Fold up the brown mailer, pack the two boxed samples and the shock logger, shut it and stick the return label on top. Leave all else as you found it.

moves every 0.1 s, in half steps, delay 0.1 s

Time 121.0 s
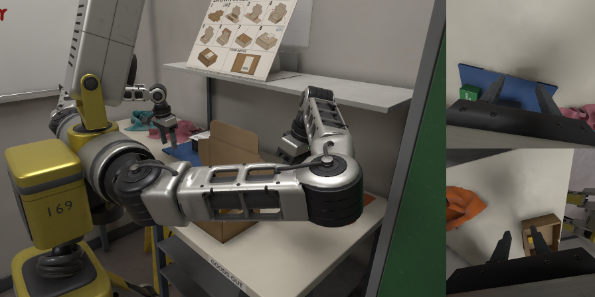C522 R543594425482597516427497432040e540554347 L448618549513599511435501576065e372561524

L502510628511500491500e524492508
L526508621509500492500
L553508611507500496500
L574506595505500497500
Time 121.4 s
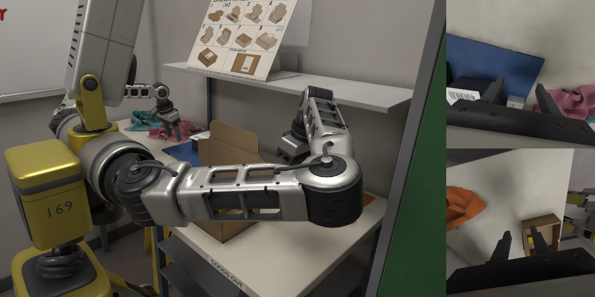C522 R543594426482597516427497432040e540554347 L454620575519597515435501576065e384559527

L585504583505500497500
L581504569
L570504557503500498500
L546504537
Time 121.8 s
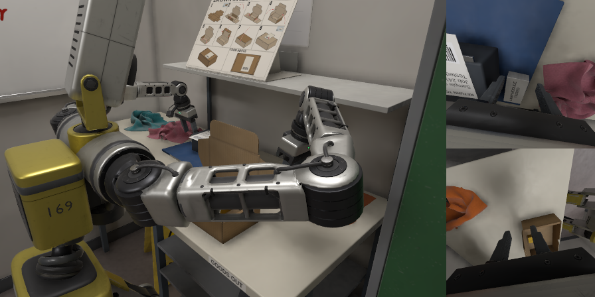C522 R543594426482597516427497432040e540554347 L470621590521596517435501576065e410562528

L520502516
hold
L501500502
hold
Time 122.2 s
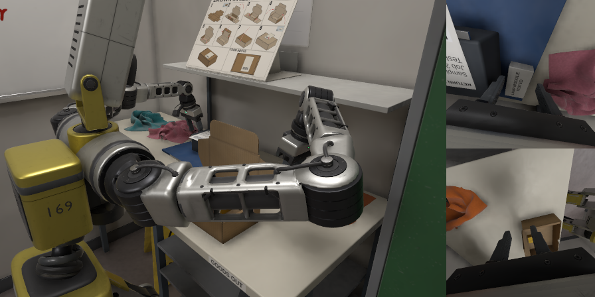C522 R543594426482597516427497432040e540554347 L473621592521596517435500576065e414563528

hold
L499508496
L497516492e486494500
L497522492
L499524496
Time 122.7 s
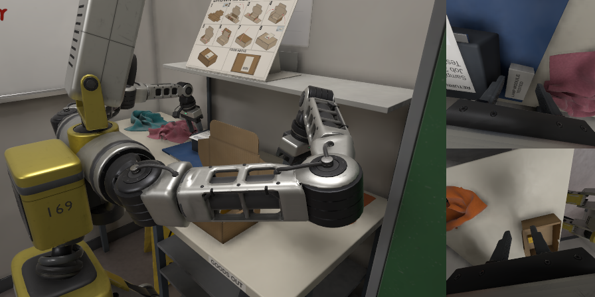C522 R543594426482597516427497432040e540554347 L472623591521596518435500576065e413563528

L499528498
L500526500
L500522500
L500518500
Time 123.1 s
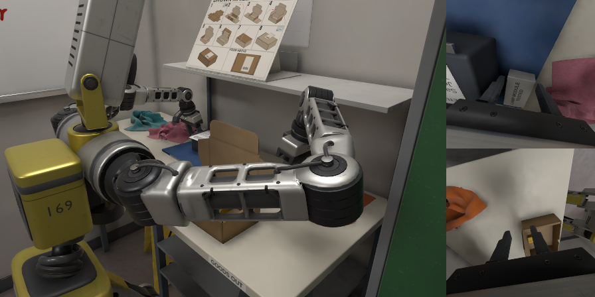C522 R543594425482597516427497432040e540554347 L472629591521596518435500576065e413565528

L500510500
L500504500
hold
L500500500500500500483
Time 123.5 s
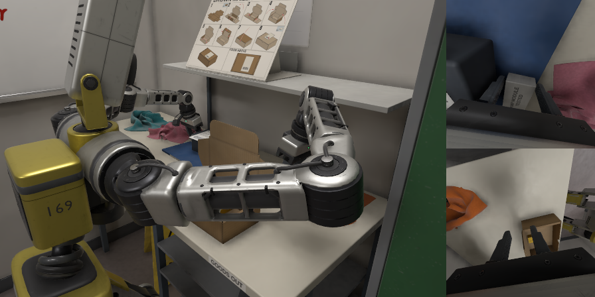C522 R543594425482597516427497432040e540554347 L472631591521596518435500576065e413566528

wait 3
L500500500500500500492
hold
hold
L475466483
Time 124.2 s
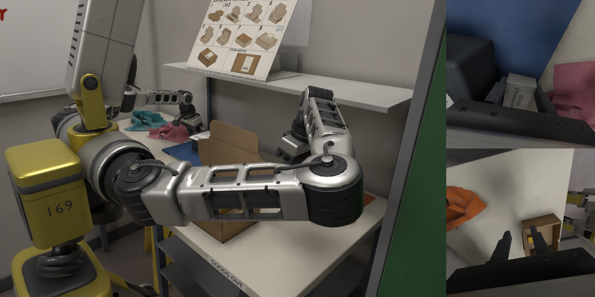C522 R543594425482597516427497432040e540554347 L472631591521596518435500576054e413566528

L447436466500498500500
L425442444
L419472426e370478487
L416486419500498500500e373494478
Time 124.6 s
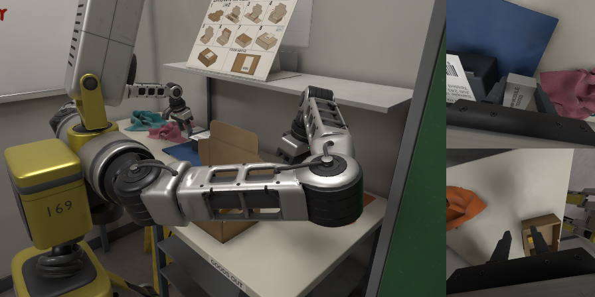C522 R543594426481597516427497432040e540554347 L458621580521596519434500575054e388559528

L418486415
L430482407
L444478400498498501500
L461472392
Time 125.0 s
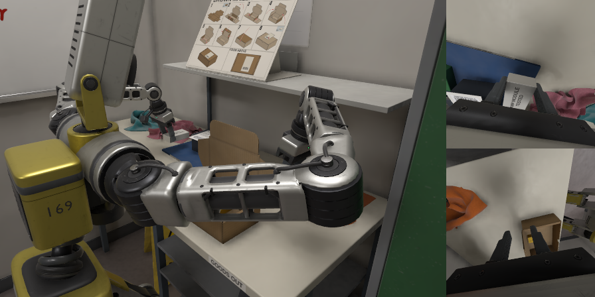C522 R543594426481597516427497432040e540554347 L443617560521596519433500574054e365563521

L474470398498498501500
L486480435
hold
L501498497
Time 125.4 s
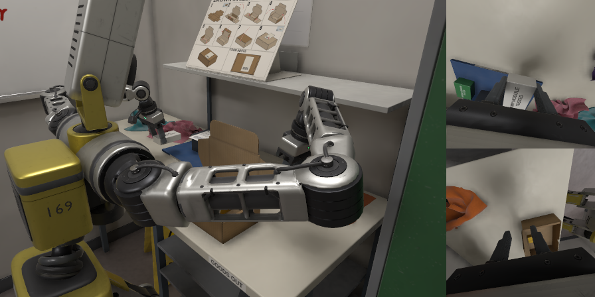C522 R543594425481597516427497432040e540554347 L439613546520596519432500574054e359566517

hold
hold
R503500501 B499500500
R506500501 B498500501
R508500505 B496500501
